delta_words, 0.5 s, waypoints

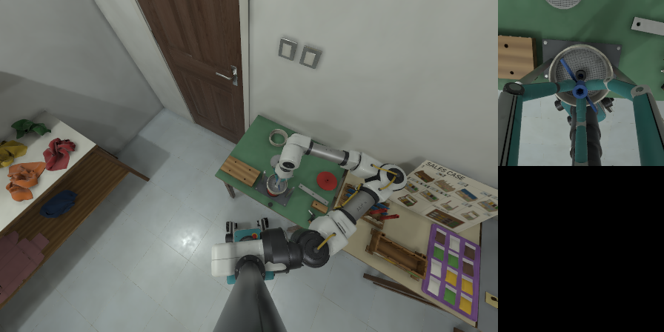R 159 872 286, 0 100 0, 55 0 -84, 16, tips 0 -15 198, 11 7 199, -12 8 199. Base. Camera 1080, 0 92 39, 100 0 0

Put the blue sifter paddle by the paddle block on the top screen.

R right 1 down 15 away 1 tipnear 1 cw 1 open 1t500521492i472483486m528482486 B500500500
